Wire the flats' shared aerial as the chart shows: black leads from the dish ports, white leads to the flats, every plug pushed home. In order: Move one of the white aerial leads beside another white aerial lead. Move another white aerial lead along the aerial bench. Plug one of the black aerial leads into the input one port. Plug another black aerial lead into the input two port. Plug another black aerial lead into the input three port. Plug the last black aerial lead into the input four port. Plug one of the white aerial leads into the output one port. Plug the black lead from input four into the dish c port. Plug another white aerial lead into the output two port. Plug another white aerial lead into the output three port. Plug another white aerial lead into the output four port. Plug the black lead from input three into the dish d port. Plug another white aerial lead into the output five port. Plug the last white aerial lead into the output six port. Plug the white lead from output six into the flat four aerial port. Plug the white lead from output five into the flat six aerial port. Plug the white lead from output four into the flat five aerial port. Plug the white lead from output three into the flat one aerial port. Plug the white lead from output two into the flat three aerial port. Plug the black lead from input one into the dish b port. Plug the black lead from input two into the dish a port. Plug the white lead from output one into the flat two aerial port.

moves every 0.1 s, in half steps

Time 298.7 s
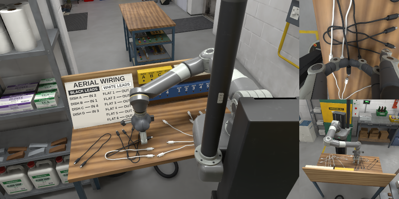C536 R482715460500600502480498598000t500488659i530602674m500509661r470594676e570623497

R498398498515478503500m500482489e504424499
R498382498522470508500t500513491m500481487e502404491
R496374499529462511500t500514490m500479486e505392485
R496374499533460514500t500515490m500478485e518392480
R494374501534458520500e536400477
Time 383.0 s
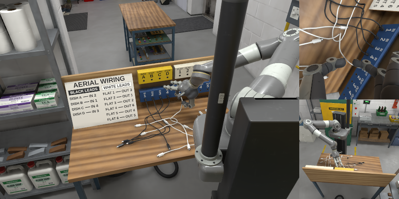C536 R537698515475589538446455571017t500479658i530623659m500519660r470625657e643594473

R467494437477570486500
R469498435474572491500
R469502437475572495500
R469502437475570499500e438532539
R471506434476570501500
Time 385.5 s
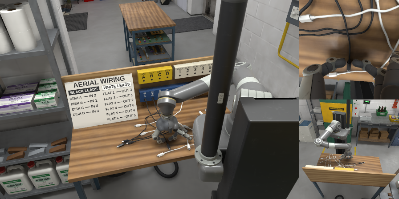C536 R514729465500600499597500524017t500479658i530623659m500519660r470625657e608643493

R502528500
R500516500
Ri500503497
Ri500503497
hold
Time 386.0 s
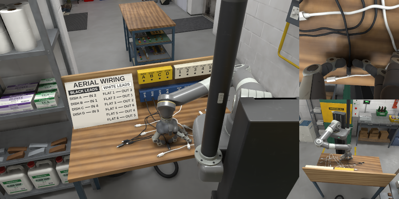C536 R514732465500600500597500524017t500479658i530624658m500519660r470625657e607645492

Ri500504496
hold
Ri500504496
Ri500503496
Rt500503500i500501498m500497500
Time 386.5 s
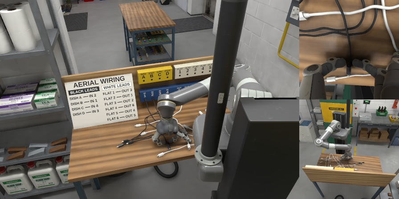C536 R514732465500600500597500524017t500479658i530625657m500519660r470625657e607645492

R502500498t500505500i500500499m500495500
Ri500501499
Rt500504500i500501499m500495500
Rt500503500m500495500
Rt500503500m500495500
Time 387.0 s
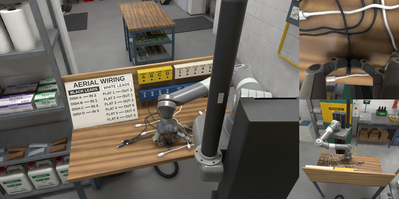C536 R515732465500600500597500524005t500484658i530623658m500513660r470625657e607645492

R500502498500500502500t500504500m500495500
Rt500504500m500495500
Rt500504500m500495500
Rt500502498m500497498
Rt500504497i500499500m500494496r500498501
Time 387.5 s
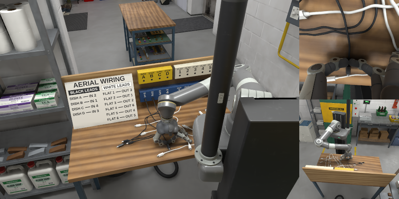C536 R515732464500600500597500524000t500487659i530623659m500509661r470625657e607645492

Ri500499501r500497503
Ri500499501r500496504
Ri500499501m500494497r500494505
R500500502r500497502
R500492502r500499501
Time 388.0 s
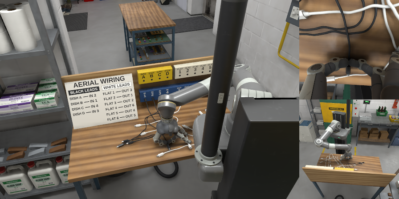C536 R515732465500600500597499524000t500487658i530621660m500509660r470619662e607645492

R498484500
R500474500
R502462500
R500462500
R500468500
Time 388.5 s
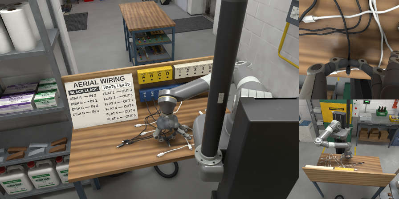C536 R515724465500600500597500524000t500487658i530620661m500509660r470620661e608640493

R500482500
R500494500
hold
hold
R500490508500486498500
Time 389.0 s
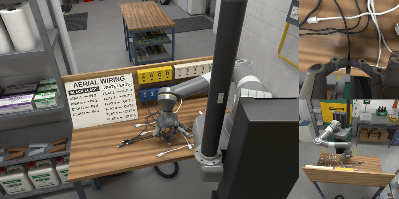C536 R515722465500600500597500526000t500487658i530620661m500509660r470620661e608639493

R500478518501472496500
R498468531503456493500e486448511
R496458540505444493500e480434510
R497452545506436491500e480420510
R497450547506430491500
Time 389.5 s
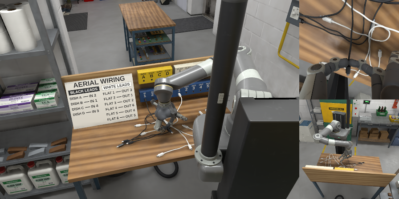C536 R514711475505600506572492569000t500487658i530620661m500509660r470620661e604623496

R497452545509430492500
R498454543513430491500
R500458543517430493500e496428491
R500464541519430494500
R501470536520432496500
